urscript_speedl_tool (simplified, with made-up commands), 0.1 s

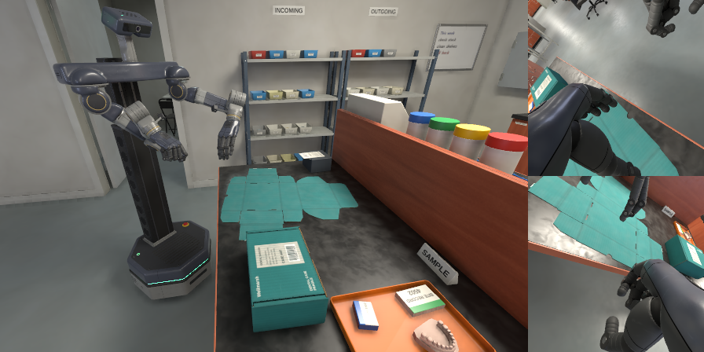R -376 377 915, 0 100 0, 97 0 -24, 18, tips 17 24 107, 17 70 107, 6 44 75, -10 40 66, -22 40 60. L -167 356 974, 1 100 0, 30 0 95, 90, tips 15 6 124, 21 -99 126, 4 -99 125, -12 -100 122, -28 -99 105. Base. Camera 1337, -1 44 90, 100 2 0

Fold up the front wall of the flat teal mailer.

right: speedl(in_tool([0.000, 0.000, 0.000, 0.00, 0.00, 0.00]), a=5)
right: rq_move(207)
right: set_thumb([0.000, 0.000, 0.000])
right: set_index([0.000, 0.000, 0.000])
right: set_middle([0.000, 0.000, 0.000])
right: set_ring([0.000, 0.000, 0.000])
right: set_little([0.000, 0.000, 0.000])
left: speedl(in_tool([0.000, 0.000, 0.000, 0.00, 0.00, 0.00]), a=5)
left: rq_move(15)
left: set_thumb([0.000, 0.000, 0.000])
left: set_index([0.000, 0.000, 0.000])
left: set_middle([0.000, 0.000, 0.000])
left: set_ring([0.000, 0.000, 0.000])
left: set_little([0.000, 0.000, 0.000])
set_base([0.177, -0.257, 0.50])
